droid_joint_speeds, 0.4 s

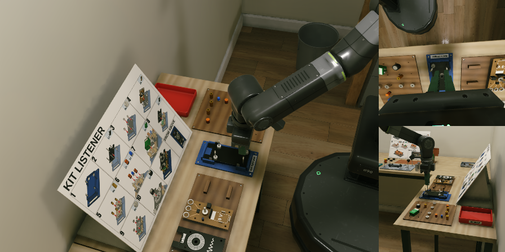R joints 48 36 80 -1 64 35, 352 -429 78, 0 -1 -100, 99 13 -1, 11. Torso joints 369. Camera 978 -239 995, -55 -31 -78, -41 91 -8

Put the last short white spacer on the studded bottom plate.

[-0.07, -0.01, 0.02, 0.01, -0.01, 0.10, 1.00, 0.000]
